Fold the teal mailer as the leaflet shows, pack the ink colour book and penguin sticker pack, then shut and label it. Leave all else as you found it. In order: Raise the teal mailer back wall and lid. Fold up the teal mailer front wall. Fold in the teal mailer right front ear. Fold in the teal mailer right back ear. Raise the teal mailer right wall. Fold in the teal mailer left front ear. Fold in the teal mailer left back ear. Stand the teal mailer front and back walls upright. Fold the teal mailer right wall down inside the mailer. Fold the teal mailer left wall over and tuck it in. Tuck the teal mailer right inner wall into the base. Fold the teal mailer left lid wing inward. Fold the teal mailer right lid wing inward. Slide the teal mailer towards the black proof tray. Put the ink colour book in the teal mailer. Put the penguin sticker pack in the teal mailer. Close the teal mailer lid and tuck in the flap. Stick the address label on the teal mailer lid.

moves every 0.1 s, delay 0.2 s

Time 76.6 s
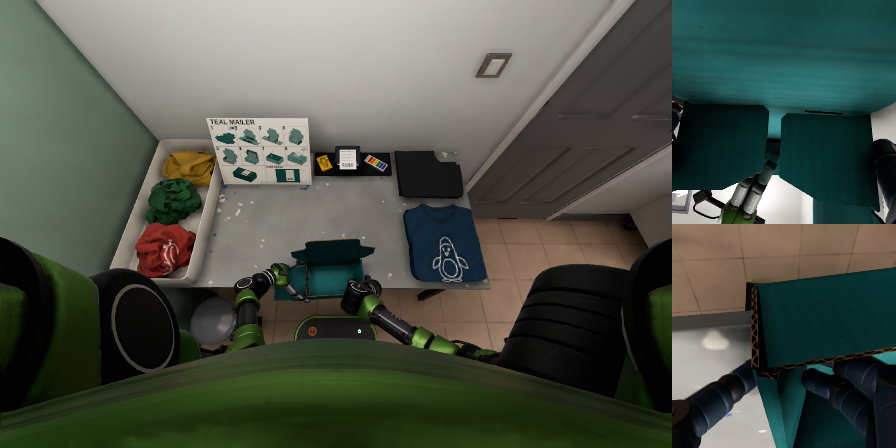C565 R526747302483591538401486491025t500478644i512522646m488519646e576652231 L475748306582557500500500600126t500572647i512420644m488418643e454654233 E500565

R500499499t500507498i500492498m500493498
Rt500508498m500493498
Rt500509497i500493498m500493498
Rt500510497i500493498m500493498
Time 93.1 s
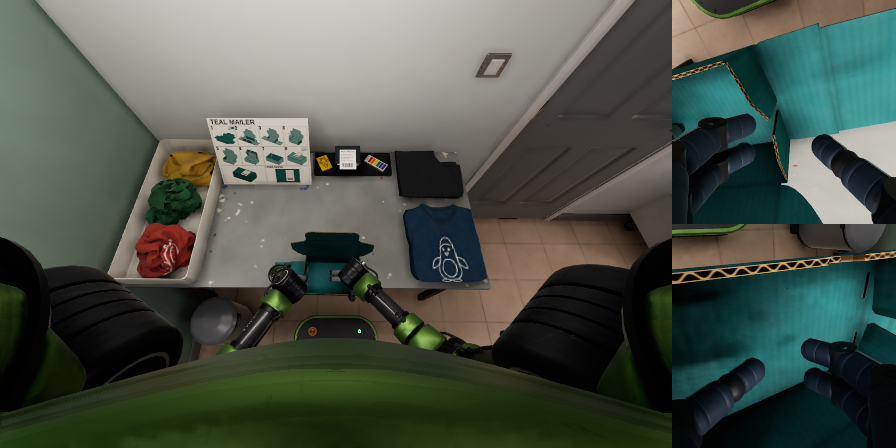C565 R505746307452586519412452495026t500478645i512521647m488521646e567654235 L463732303516595525411504545039t500529646i512472647m488472647e429648215 E500565

R501513500500500499500 L453526467513518519500
R501507499t500497502 L463521475510513515500
R501502499t500494503 L472514484508508512500
Rt500492504 L485507496
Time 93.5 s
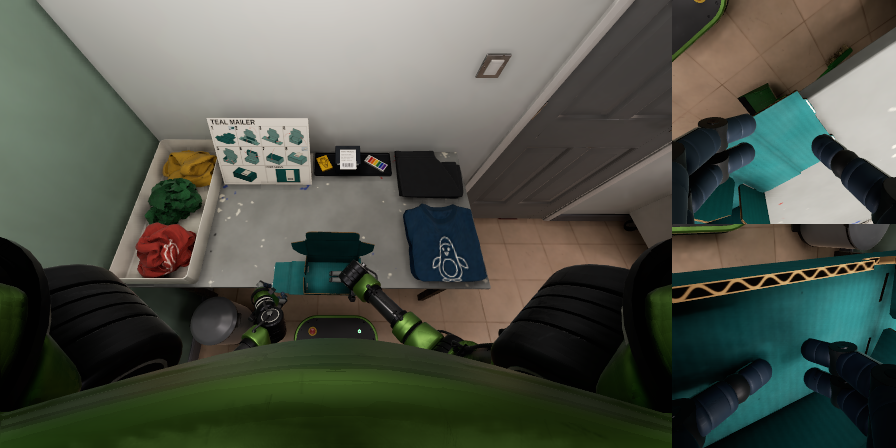C565 R506750308452586519412452495021t500484643i512521647m488521646e566654237 L444741292501592539427474563039t500529646i512472647m488472647e418640206 E500565

Rt500490504 L495501503502499502500
Rt500490504 L501499505500497500500
Rt500489503
Rt500488503
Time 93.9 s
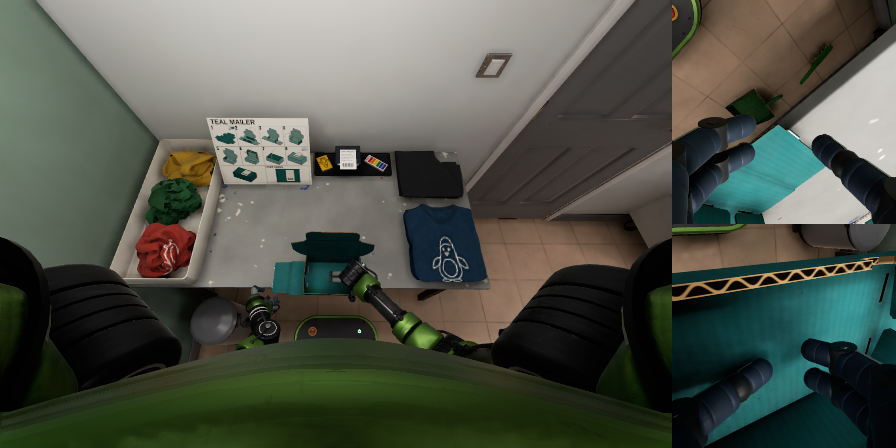C565 R506750307452586519412452495021t500483644i512521647m488521646e566654237 L439744289496590544431465564039t500529646i512472647m488472647e415639205 E500565

Rt500487503
R501503499t500486503
Rt500485503
Rt500485504
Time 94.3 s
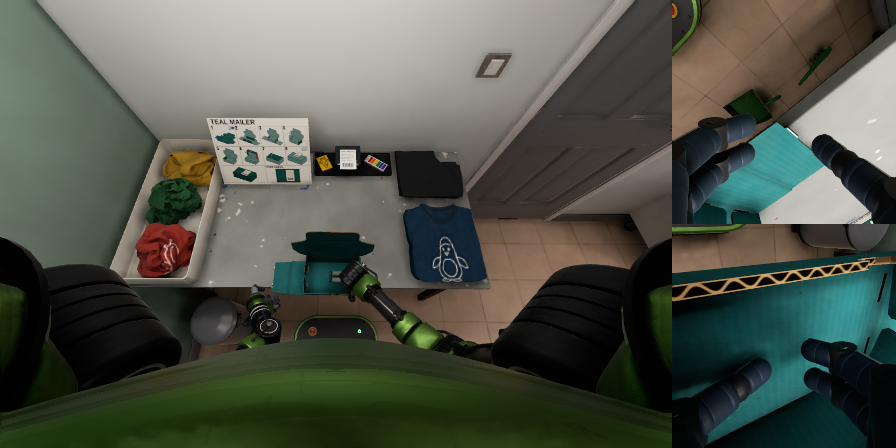C565 R506750308452586519412452495022t500482644i512521647m488521646e566654237 L439744290495590544430465563039t500529646i512472647m488472647e416640206 E500565

Rt500485504 L501499501
Rt500484504
Rt500483503
L501500501
Rt500482503
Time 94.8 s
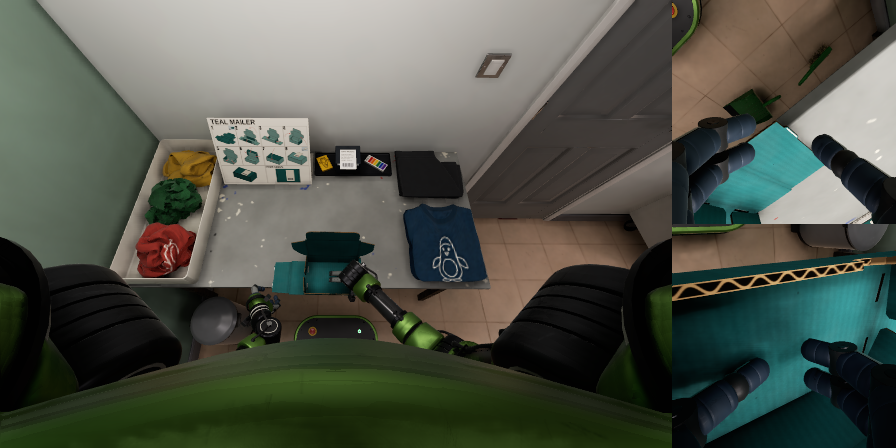C565 R505749308452585519413452495024t500480645i512521647m488521646e566654237 L439744290495590544430465563039t500529646i512472647m488472647e416640206 E500565

hold
Rt500482503
Rt500481503 L500505501501503501500
L498514503501508503500
Rt500481504 L496523503502513506500
Rt500480504 L499529504504516507500
L505531505507517508500
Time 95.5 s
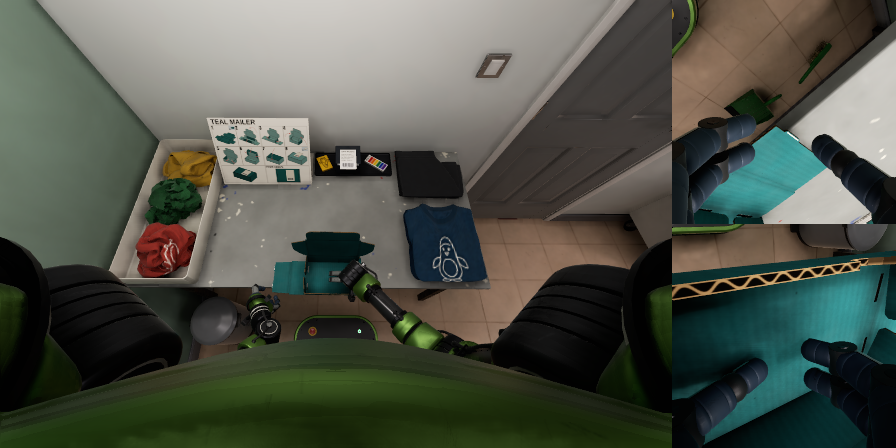C565 R506749308452585519413452495024t500480645i512521647m488521646e566654237 L439746291496589545434464566039t500529646i512472647m488472647e419640205 E500565

L508526510511514505500
Rt500480503 L508516516517509503500e496515535
L504502519521503500500e489513536
Rt500479503 L501490519524500498500e480510540
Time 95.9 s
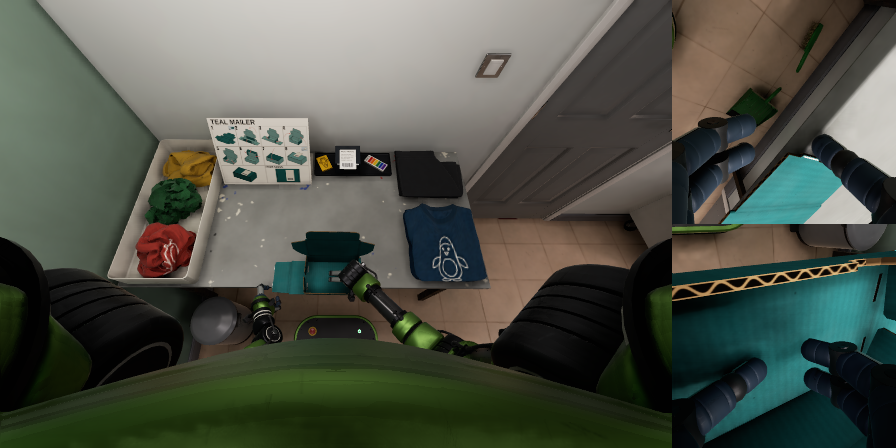C565 R505749308451585519413451494025t500479645i512521647m488521646e566654237 L439756294497584554450452572039t500529646i512472647m488472647e429644207 E500565

L499484515517498498500e493505518
L497483510508497500500e513499490
L495484505500497501500e528494469
Rt500479503 L496476501497498501500m500502499e522488459
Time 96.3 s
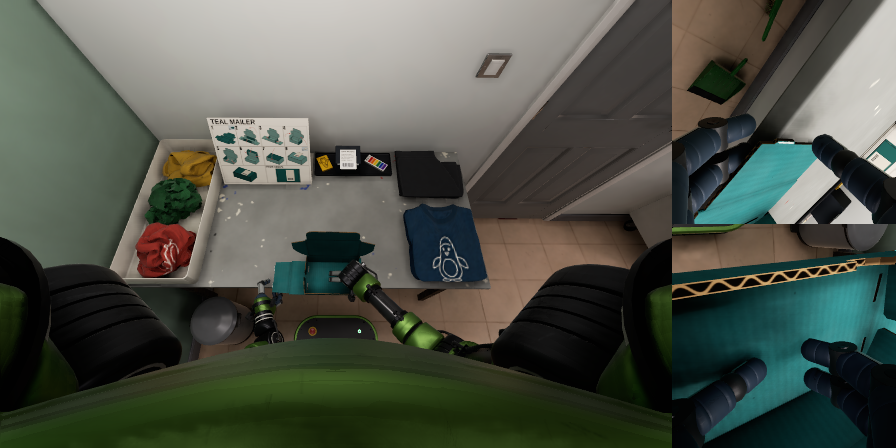C565 R506749307452585519413452495025t500479645i512521647m488521646e567654237 L440753299499569572449438559040t500529646i512472647m488471647e426648218 E500565

L500465498496500500500m500505499e506482457
Rt500478503 L506456498496502498500m500505499e482478463
L513454500497504496500m500504499e463477475
L520460501497506494500m500504499e443481497
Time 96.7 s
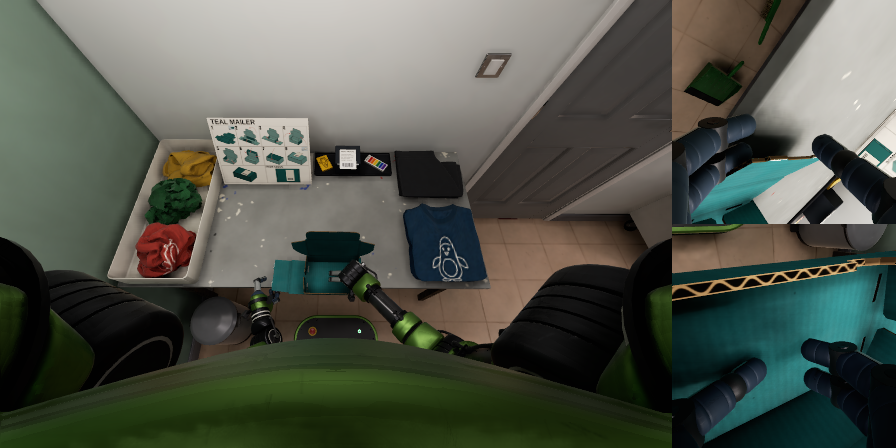C565 R505749308451585519413451495025t500479645i512521647m488521646e566654237 L438744300497572570449439560040t500529646i512472647m488470647e432645207 E500565

L524468500496506494500e438485513
Rt500478503 L519482500497504495500
L510493502499502498500
L503500503
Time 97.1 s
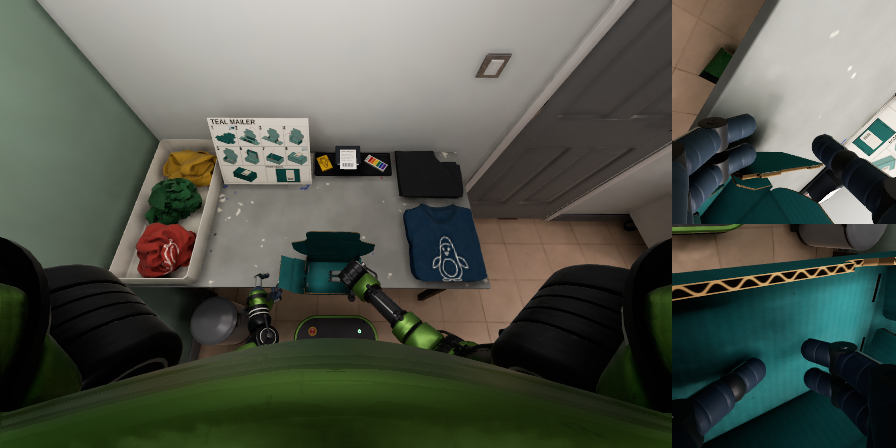C565 R505749308452585519413452495026t500478645i512521647m488521646e566654237 L445731299506574567449445566039t500529646i512472647m488473646e417638202 E500565

hold
Rt500478503 Lm500500501
hold
Lm500499501
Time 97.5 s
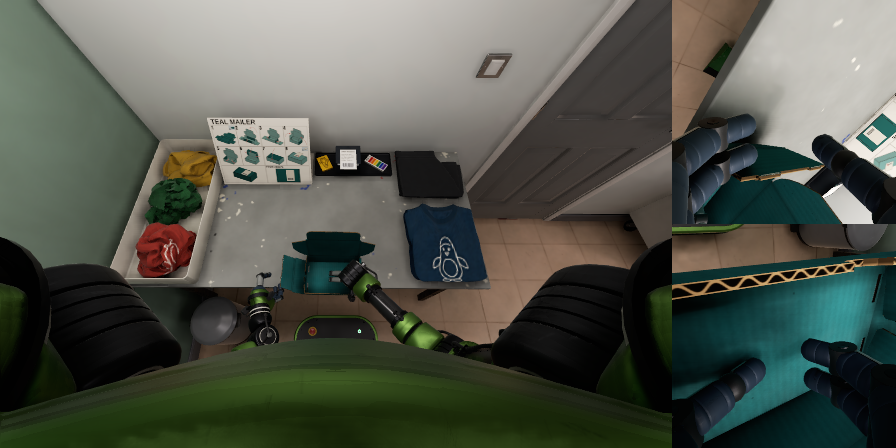C565 R505749308452585519413452495026t500478645i512521647m488521646e566654237 L446730299507574566449445567039t500529646i512472647m488474646e413637204 E500565

Lm500499500
Lm500499500
Lm500499500
Rt500478503 L502501502
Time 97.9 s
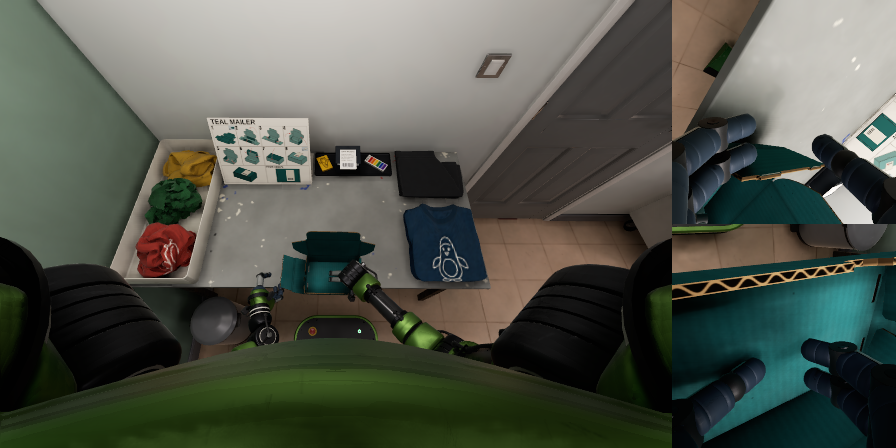C565 R505749308452585519413452495026t500478645i512521647m488521646e567654237 L446730299507574566449445567039t500529646i512472647m488473647e413637204 E500565

Lm500498500
hold
hold
L519489501497502493500
L535481502494505486500
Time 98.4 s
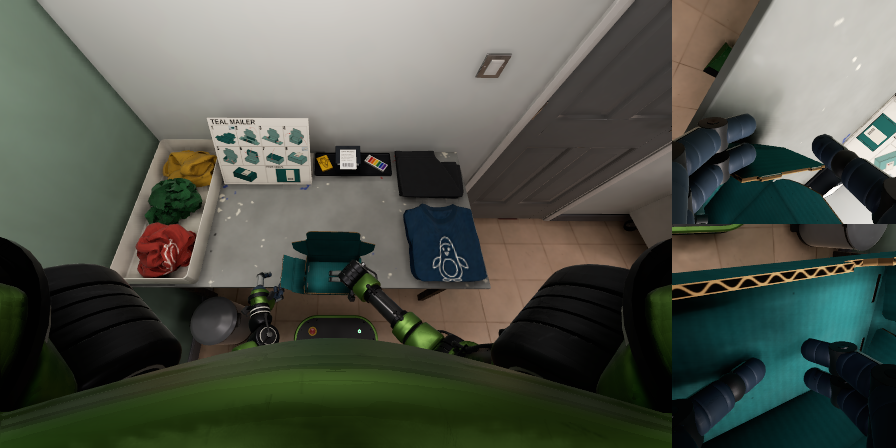C565 R505749308452585519413452495026t500478645i512521647m488521646e566654237 L446731300507574566449445567039t500529646i512472647m488473647e413637204 E500565

L541481505492505482500
L532489510490501481500
L523495515489495479500
L517498520487490477500
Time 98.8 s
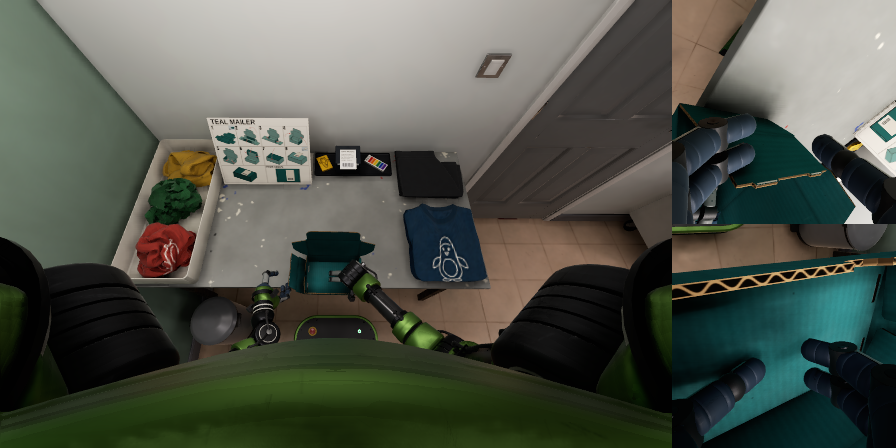C565 R506749308452585519413452495026t500478645i512521647m488521646e567654237 L455726300519576562446455571040t500529646i512472647m488472647e408636206 E500565

Rt500478503 L513502515483486479500
L511508508478484482500
L510512501474482484500
L511511499472480483500
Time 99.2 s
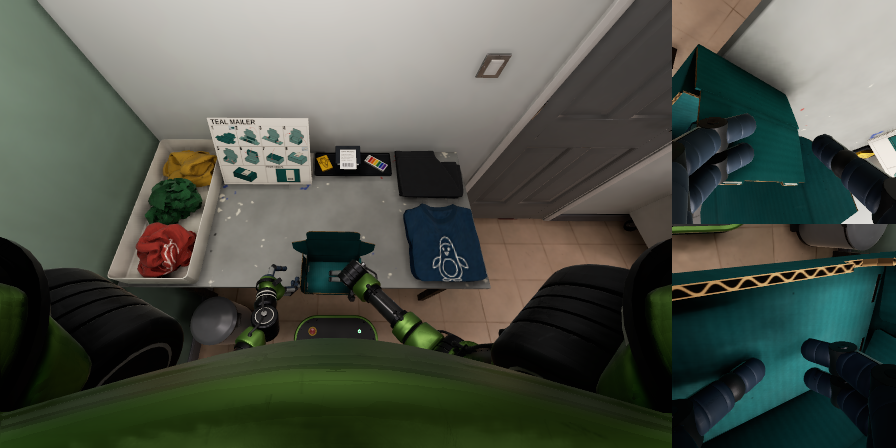C565 R505749308451585519413452494026t500478645i512521647m488521646e566654237 L461725305533578553431481570040t500529646i512472647m488471647e426638198 E500565

L515508496469477483500
L519505493467474483500
L521503496470473487500
L520504501474473492500
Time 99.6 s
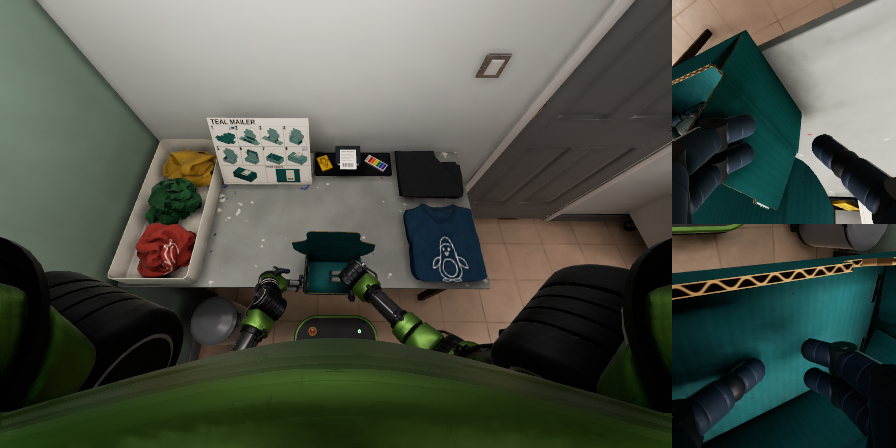C565 R505749308452585519413452495026t500478645i512521647m488521646e567654237 L465729304539585536416516552040t500529646i512472647m488471647e433642202 E500565

L520506506480478498500
L522510508485483501500m500499500
L522516506i500496501
L521522503497497503500i500494502
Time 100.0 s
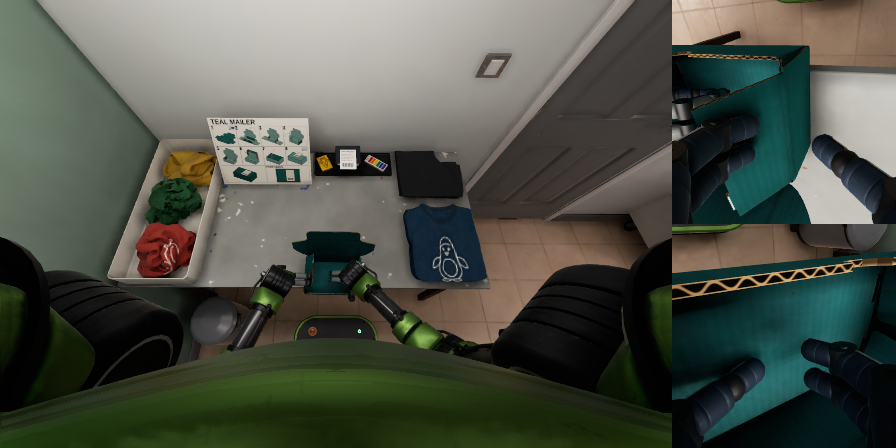C565 R505749308452585519413452495026t500478645i512521647m488521646e566654237 L471730304541589521409538517038t500529646i512475646m488472647e435648213 E500565

L515527500501501506500i500493502
Rt500478504 L509528499503501509500i500493502
L502521499504500510500i500495501
L499511500504499508500
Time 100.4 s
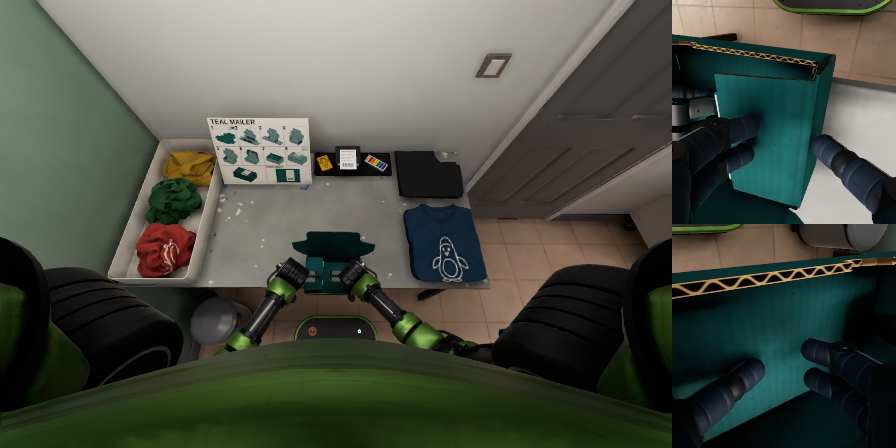C565 R505749308452585519413452495026t500478645i512521647m488521646e566654237 L477737304537591518407536508039t500529646i512474646m488472647e435651222 E500565

Rt500478503 L498504501503499506500
L499501501i500501500
Li500502500
Li500504500
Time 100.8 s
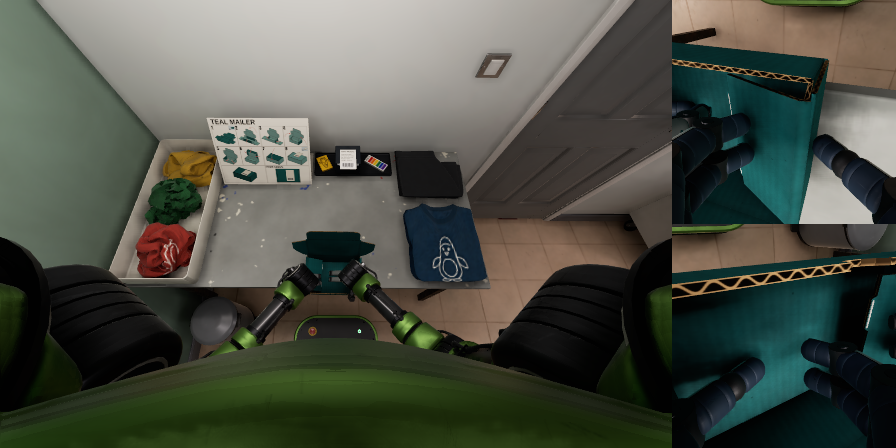C565 R505749308452585519413452495026t500478646i512521647m488521646e566654237 L477742304528594522404527509042t500529646i512468647m488472647e433652226 E500565

Li500505499
L500502500501500501500t500496499i500502499m500503500
L498507500505499505500t500494499m500505500
L497514499510497510500t500499500
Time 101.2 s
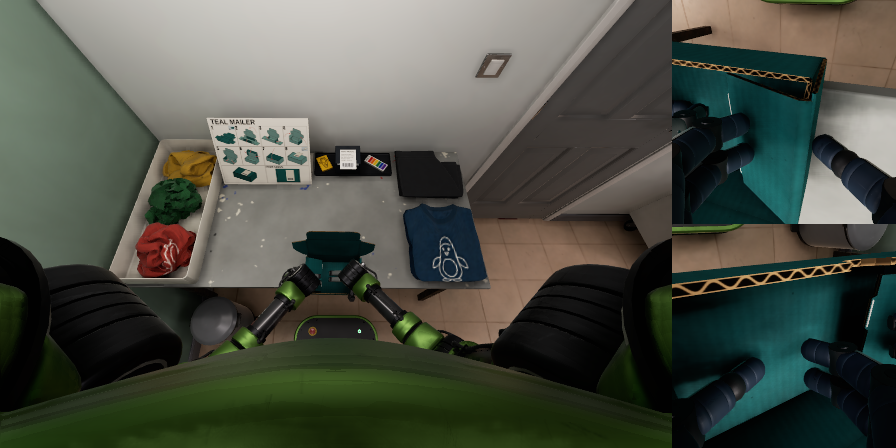C565 R505749308452585519413452495026t500478646i512521647m488521646e566654237 L477742305527594522404525509042t500529646i512468647m488472647e433652226 E500565

Rt500479502 L497517499511497512500m500505500
L497515499510497510500t500498500i500502500m500502500
L497510499508497508500t500494498i500504499m500504499
L497506499507497506500t500493498
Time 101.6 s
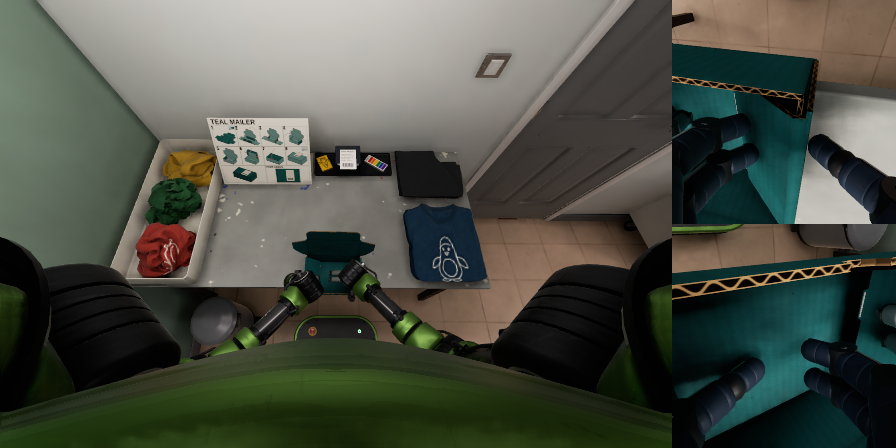C565 R505749308452585519413452495027t500478646i512521647m488521646e566654237 L476745304518593531402517508037t500527646i512468646m488475646e431652229 E500565

L497503500i500504500
L496502500502499500500i500503500m500503500
L497500500500500495500t500498500m500504500
L497499500499500489500t500498500i500503500
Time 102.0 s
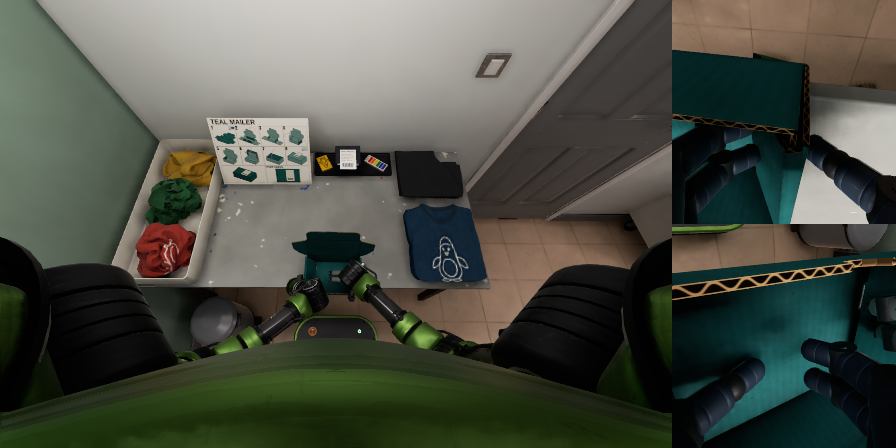C565 R505749308452585519412452495026t500478646i512521647m488521646e566654237 L475747304510591539401509506029t500521644i512471646m488477646e431652232 E500565

L497498500499500487500t500497500i500504500m500506499
L496498500499500487500t500496499i500505499m500507498
L496498501500500490500t500495499i500506499m500509498
L496499501500500493500t500495499i500507499m500509498
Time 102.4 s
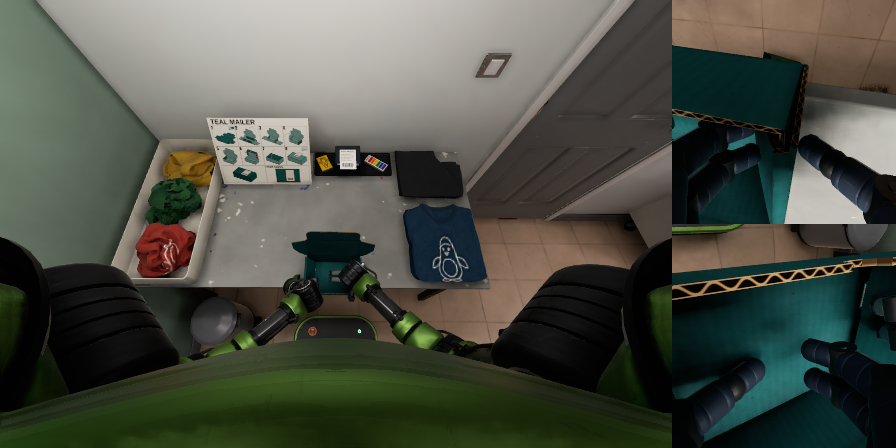C565 R505749308452585519412452495026t500478646i512521647m488521646e566654237 L474747304519590539402518506026t500518644i512473646m488477647e429651227 E500565

Lt500495499i500507499m500510498
L498500501500500500500t500494498i500507498m500511497
L499500500t500494498i500507499m500512497
Lt500493498i500507499m500512497
